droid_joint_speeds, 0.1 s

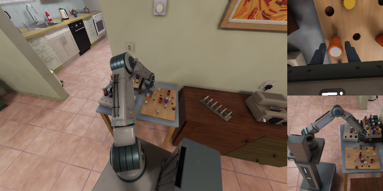R joints 58 53 -29 92 34 44 -16, 180 -546 60, 0 0 -100, -100 -5 0, 45. Torso joints 540. Base. Head -67 47. Camera -45 77 772, 27 -63 -73, -92 -40 0

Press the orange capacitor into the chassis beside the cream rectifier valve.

[0.00, 0.01, 0.00, -0.01, 0.00, 0.01, 0.00, 0.59, -0.001, 0.000, 0.000, 0.00, 0.00, 0.00]
